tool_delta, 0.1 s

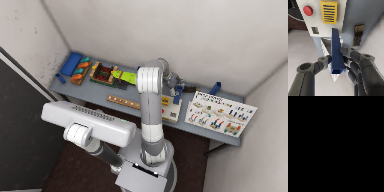R 236 1111 595, 51 85 -14, 28 -1 96, 26, tips 0 -23 174, 30 20 177, 0 26 178, -30 24 178. Base. Camera 1368, -1 90 44, 100 1 0

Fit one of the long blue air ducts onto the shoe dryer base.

R497485514493506503485t500517493i500491497m500487496r500488496 B500500500
